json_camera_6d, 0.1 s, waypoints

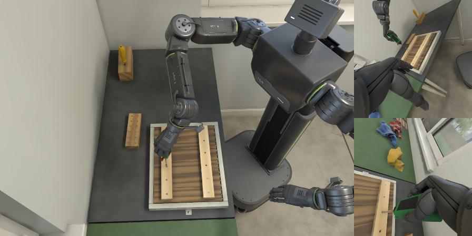R -39 126 1086, -13 48 87, -56 69 -46, 37, tips 7 2 104, 19 50 107, 2 53 109, -13 54 104, -29 46 93. L 374 273 984, 0 54 84, 88 40 -26, 81, tips 13 10 103, 18 -89 104, 3 -90 105, -11 -90 102, -24 -88 86. Base. Camera 1993, 0 -54 -84
{"right": {"position": [-0.039, 0.126, 1.086], "rotation": [0.822, 0.543, -0.175, -0.555, 0.692, -0.462], "gripper": 0.037, "thumb": [0.007, 0.002, 0.104], "index": [0.019, 0.050, 0.107], "middle": [0.002, 0.053, 0.109], "ring": [-0.013, 0.054, 0.104], "little": [-0.029, 0.046, 0.093]}, "left": {"position": [0.374, 0.273, 0.984], "rotation": [0.471, -0.742, 0.477, 0.882, 0.396, -0.255], "gripper": 0.081, "thumb": [0.013, 0.010, 0.103], "index": [0.018, -0.089, 0.104], "middle": [0.003, -0.090, 0.105], "ring": [-0.011, -0.090, 0.102], "little": [-0.024, -0.088, 0.086]}, "base": [0.000, 0.000, 0.000]}

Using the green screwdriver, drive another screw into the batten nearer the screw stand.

{"right": {"position": [-0.038, 0.131, 1.096], "rotation": [0.822, 0.544, -0.168, -0.553, 0.696, -0.458], "gripper": 0.022, "thumb": [-0.002, 0.022, 0.100], "index": [0.017, 0.041, 0.105], "middle": [0.003, 0.046, 0.106], "ring": [-0.011, 0.045, 0.101], "little": [-0.024, 0.044, 0.093]}, "left": {"position": [0.374, 0.272, 0.984], "rotation": [0.466, -0.745, 0.478, 0.885, 0.389, -0.257], "gripper": 0.081, "thumb": [0.013, 0.010, 0.103], "index": [0.018, -0.089, 0.104], "middle": [0.003, -0.090, 0.105], "ring": [-0.011, -0.090, 0.102], "little": [-0.024, -0.088, 0.086]}, "base": [0.000, 0.001, 0.000]}
